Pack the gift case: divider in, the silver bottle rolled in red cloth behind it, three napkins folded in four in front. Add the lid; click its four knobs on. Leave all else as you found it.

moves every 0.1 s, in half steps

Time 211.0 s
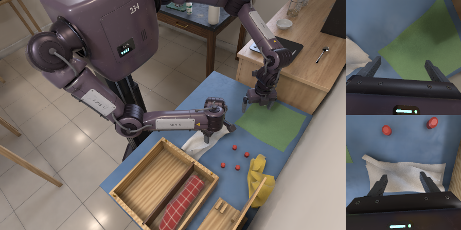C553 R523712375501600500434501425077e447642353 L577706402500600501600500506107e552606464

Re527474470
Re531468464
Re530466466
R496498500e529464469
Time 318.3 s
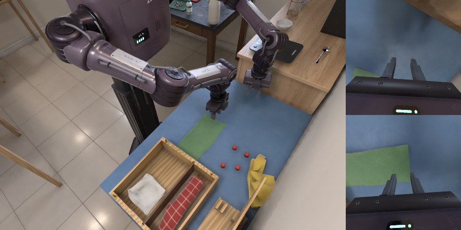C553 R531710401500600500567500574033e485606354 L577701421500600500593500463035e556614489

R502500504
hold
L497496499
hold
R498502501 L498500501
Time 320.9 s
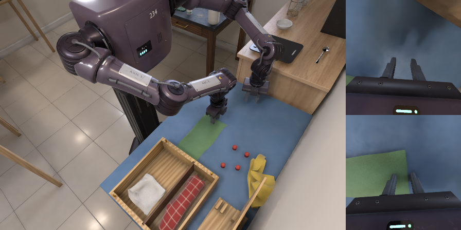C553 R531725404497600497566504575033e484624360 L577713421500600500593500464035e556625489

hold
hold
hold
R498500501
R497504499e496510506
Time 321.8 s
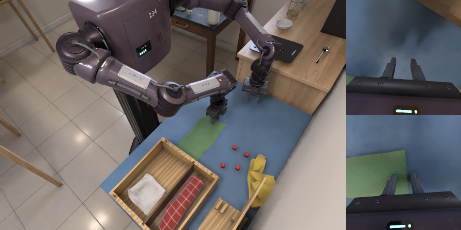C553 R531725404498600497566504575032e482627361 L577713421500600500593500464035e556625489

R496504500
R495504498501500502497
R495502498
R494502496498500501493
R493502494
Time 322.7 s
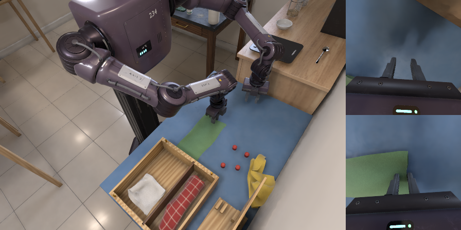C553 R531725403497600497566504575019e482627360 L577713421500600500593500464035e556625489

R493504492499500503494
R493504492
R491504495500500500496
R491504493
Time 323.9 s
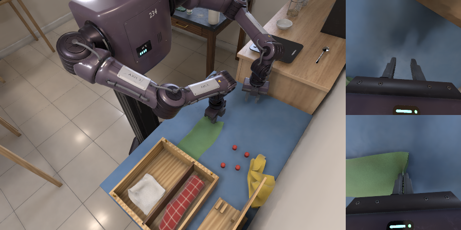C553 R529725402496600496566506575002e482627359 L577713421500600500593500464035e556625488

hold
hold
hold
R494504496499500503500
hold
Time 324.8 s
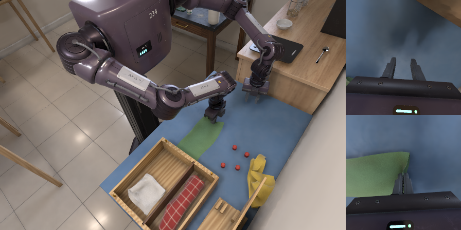C553 R529725401496600496566506575002e481627358 L577713421500600500593500464035e556625488

R493482494505500496500
R493472494504500494500
R491468493502500495500
R488460487503500497500
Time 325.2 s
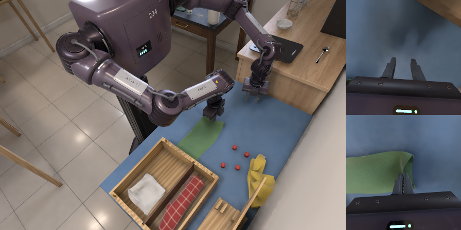C553 R527719399500600499566501575002e479625351 L577713421500600500593500464035e556625489

R486454486e498472468
R483450485e508452471
R482450483e511442474
R482450483e507444474
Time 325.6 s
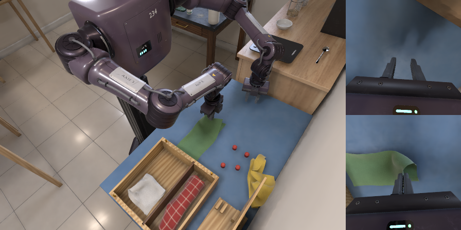C553 R524708396501600500566500575002e480616343 L577713421500600500593500464035e556625489

R483454485e504452479
R487464488e506460489
R492476490e504472494
Re501488497 L498498501
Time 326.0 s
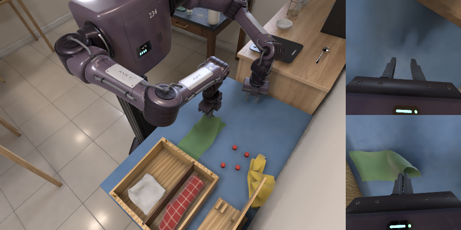C553 R522701394500600499566500575002e480607339 L577713421500600500593500464035e556625489

hold
hold
R496498502
hold
hold
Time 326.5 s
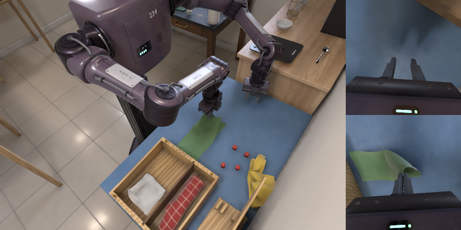C553 R522701394500600500566500575002e480606339 L577713421500600500593500464035e556625489

hold
R499506503
R502514504
R506526509498500501500
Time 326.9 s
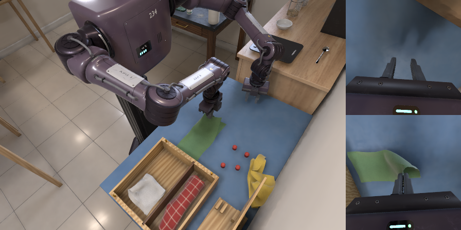C553 R523703394500600500566500575002e481607340 L577713421500600500593500464035e556625489

R507536512
R508540514499498503500
R508542514
R507540512
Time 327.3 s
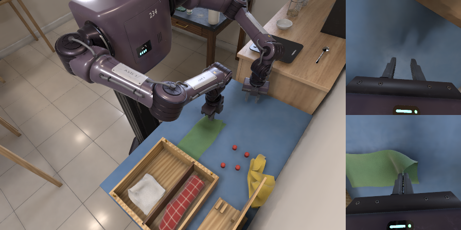C553 R525713398498600499566502576002e483612347 L577713421500600500593500464035e556625489

R507536512
R504532509
R503528507
R502526506
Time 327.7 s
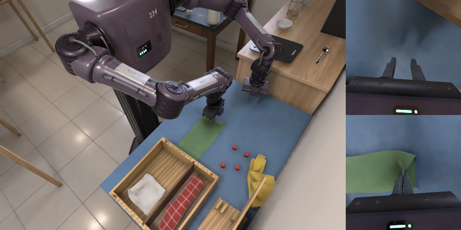C553 R527719399498600499566502575002e484616352 L577713421500600500593500464035e556625489

R502524504
R502518504
R499510503
R496510500
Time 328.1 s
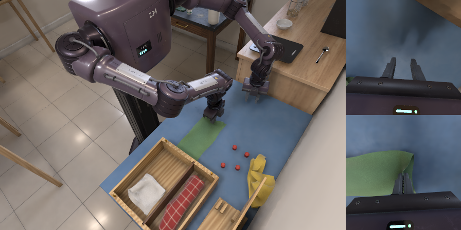C553 R528723401499600499566502576002e484618354 L577713421500600500593500464035e556625489

hold
hold
hold
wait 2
R498498501500500500507
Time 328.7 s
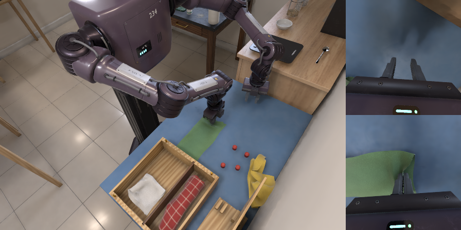C553 R528724400499600499566502575002e484619354 L577713421500600500593500464035e556625489

R499498503500500500524
R500496504
R500496504500500500532
hold
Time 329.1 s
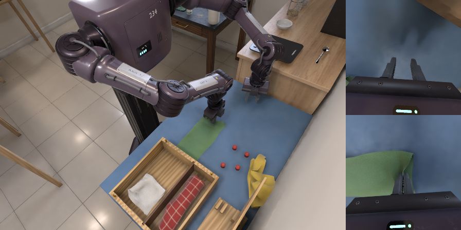C553 R528724401498600499566502576002e484619355 L577713421500600500593500464035e556625489

R498498501
R498498501
hold
hold
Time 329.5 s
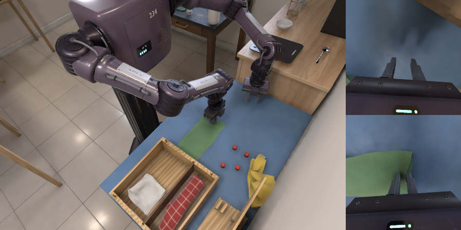C553 R529724401498600499566502576014e484619355 L577713421500600500593500464035e556625489

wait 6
R497498499
hold
hold
R496500500
R495504498
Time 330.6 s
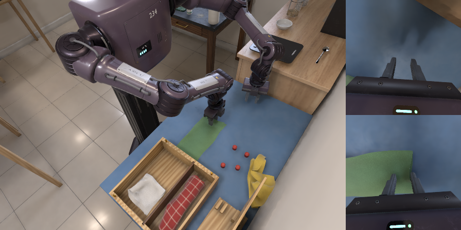C553 R528724401498600499566502576034e484619355 L577713421500600500593500464035e556625489

R491506495
R490504491
R491500493
R493498494
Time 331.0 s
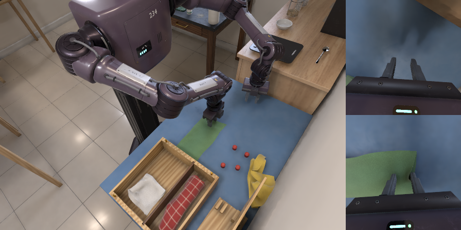C553 R527725400498600499566502575034e484619354 L577713421500600500593500464035e556625489

hold
hold
hold
R496500500
R496504500
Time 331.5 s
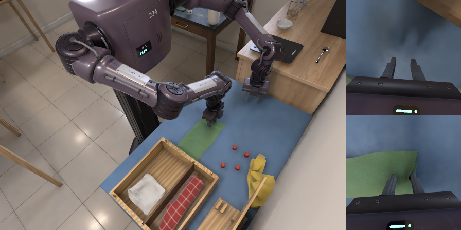C553 R527725399498600499566502576034e483619353 L577713421500600500593500464035e556625489

hold
R497504499
hold
hold
hold
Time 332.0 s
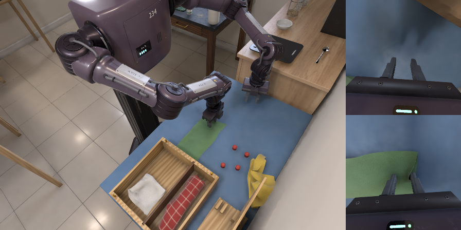C553 R527725399499600499565502576033e483619353 L577713421500600500593500464035e556625489

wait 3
R497504499498500501496
R495504498
R494504496498502501491
hold
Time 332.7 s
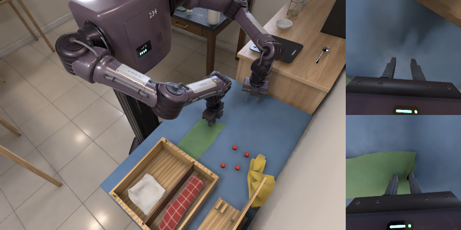C553 R527725400499600499566502575025e483619353 L577713421500600500593500464035e556625489

R493504494498500501497
R493504492
R491506493499500503496
R491506493
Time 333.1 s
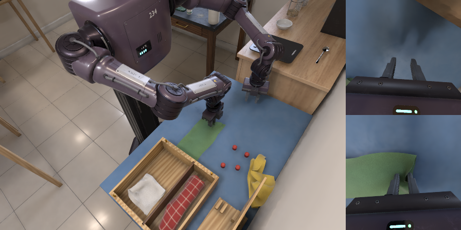C553 R526725399499600499566502575018e483619353 L577713421500600500593500464035e556625489

R491506493498500501495
R491506493
R490506491497500503496
hold
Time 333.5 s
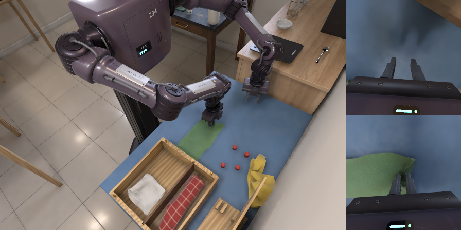C553 R526725398498600498566503575011e483619352 L577713421500600500593500464035e556625489

R493506492499500503497
R493506492
R490506491
R490504491
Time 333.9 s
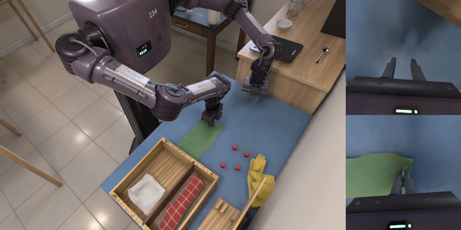C553 R525725398498600498566503575007e483619352 L577713421500600500593500464035e556625489

R491504493
R493506494498500501495
hold
hold
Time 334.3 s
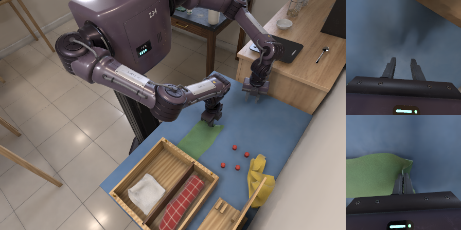C553 R525725397498600498566503575002e482619351 L577713421500600500593500464035e556625489

hold
hold
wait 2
R497498497
R494498496
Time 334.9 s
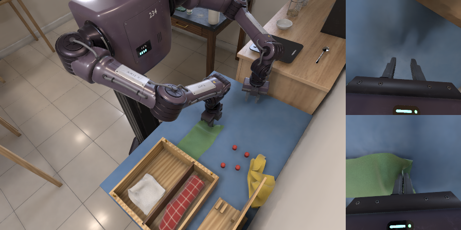C553 R525725397498600498566503575002e483619351 L577713421500600500593500464035e556625489

R495492498
R495484498501502497500
R497478497503502497500
R496474495
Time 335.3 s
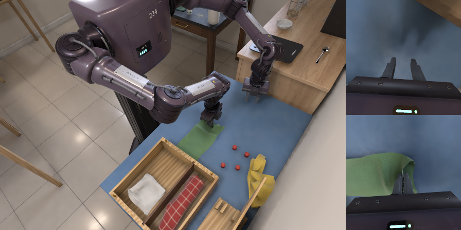C553 R524722396499600499566502575002e482618349 L577713421500600500593500464035e556625489

R493468494502500499500
R490462491
R487456488
R484454487
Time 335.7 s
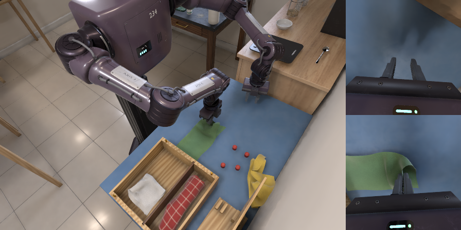C553 R523714394499600499566501575002e481614343 L577713421500600500593500464035e556625489

R487456488
R487458490
R490470491
R494482496
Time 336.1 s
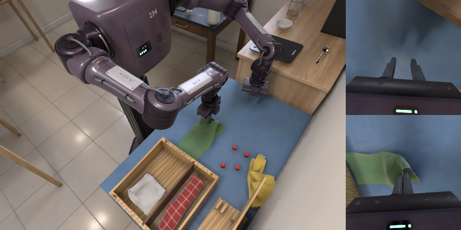C553 R521706392499600499566501575002e479609339 L577713421500600500593500464035e556625489

R497490497
hold
hold
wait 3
R499504503
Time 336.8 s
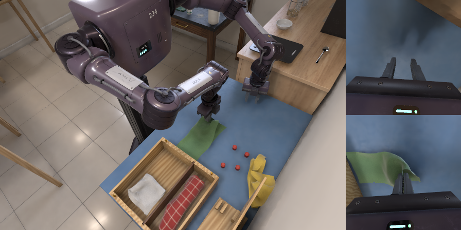C553 R521704392499600499566501575002e479609338 L577713421500600500593500464035e556625489

R500512504
R503522507
R506530510
R510534513
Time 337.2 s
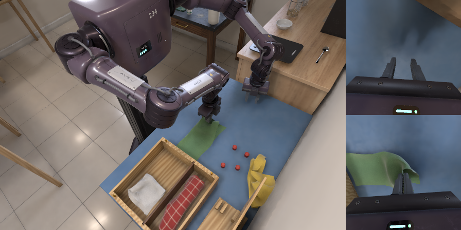C553 R521708393499600499566501575002e480611341 L577713421500600500593500464035e556625489

R509536511
R506534510
R504530509
R502526506
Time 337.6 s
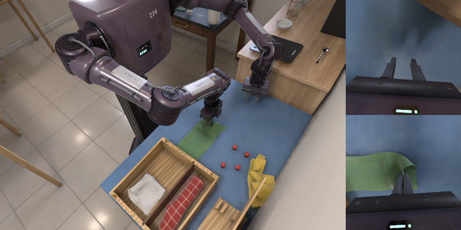C553 R524717396499600499566501575002e481616346 L577713421500600500593500464035e556625489

R500526504
R502524504
R502520504
R499514503
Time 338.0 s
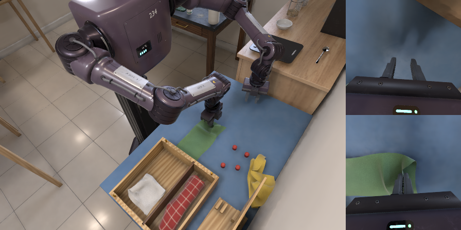C553 R525722397499600499566501575002e482619349 L577713421500600500593500464035e556625489

R498508501
hold
hold
hold
R499498503500500500510
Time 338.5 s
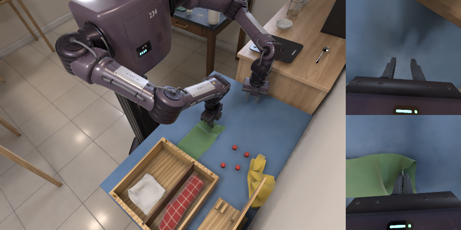C553 R525724397499600499566501575002e482619349 L577713421500600500593500464035e556625489

R502498504500500500524
R503498507499500498500
R504498509499500498532
R503500507
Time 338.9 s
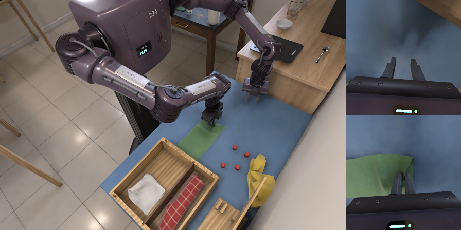C553 R526724398499600499566501575007e482619351 L577713421500600500593500464035e556625489

R502500504
hold
R498498501
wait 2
R497500497502500499500
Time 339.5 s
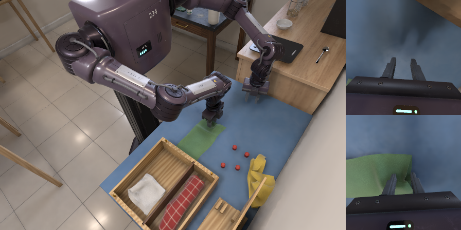C553 R527724399499600499566501575034e483620352 L577713421500600500593500464035e556625489

R495500493
R493502492
R493502492
hold
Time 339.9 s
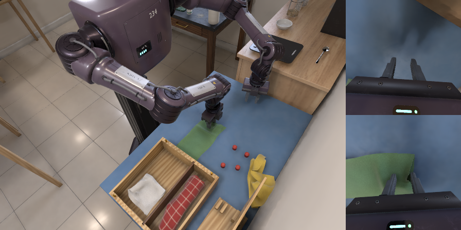C553 R526725398500600500566500575034e482620350 L577713421500600500593500464035e556625489

hold
hold
R497502499
R497506499
R497510499
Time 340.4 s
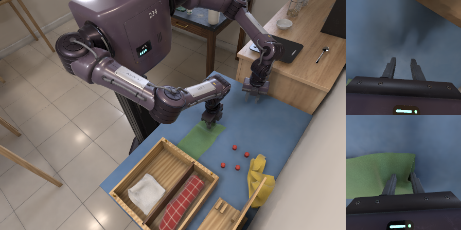C553 R526725397500600500566500575034e482620350 L577713421500600500593500464035e556625489

R497512499
hold
hold
hold
hold
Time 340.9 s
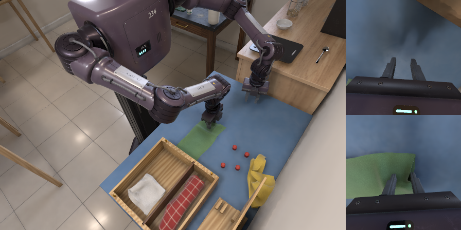C553 R526725397500600500566500575034e482620350 L577713421500600500593500464035e556625488

hold
R496510500
R496510500499500498496
R495510498
R494510496500500500490
R491510495500500500490
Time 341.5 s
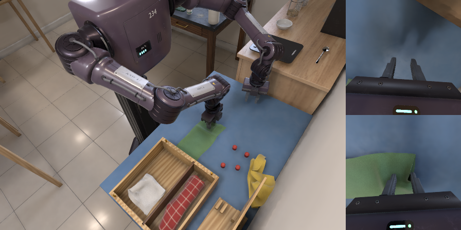C553 R526725397500600499566500575027e481620350 L577713421500600500593500464035e556625489

R491510495502500499493
R491510495
R491510495500500500496
R491512493
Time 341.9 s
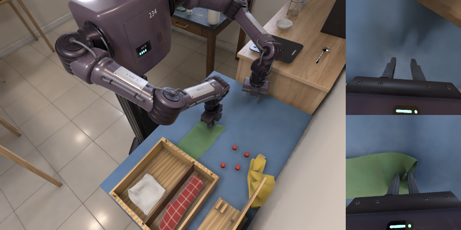C553 R525725397500600500566500575018e481620349 L577713421500600500593500464035e556625489

hold
hold
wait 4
R493510494500500500505
R494506496
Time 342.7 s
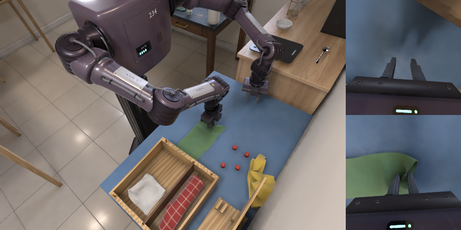C553 R525725396501600500566500575018e481620348 L577713421500600500593500464035e556625488

R496506500500500500510
R498504501
R498504501498500501500
hold
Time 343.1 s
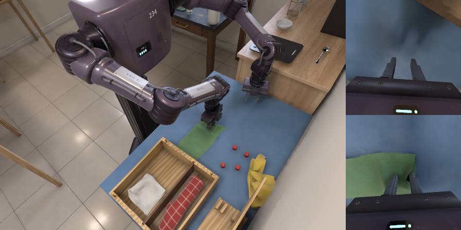C553 R525725397500600499566501575027e481620349 L577713421500600500593500464035e556625489

R496502500499500503500
hold
hold
hold
R496506500
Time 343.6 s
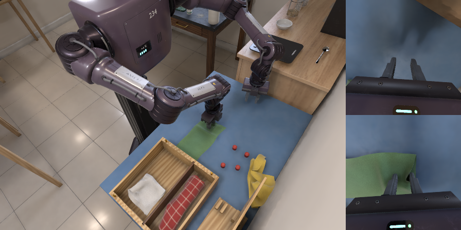C553 R525725397499600499566501575027e481620350 L577713421500600500593500464035e556625489

R496510500
R496514500
hold
R496516500
hold
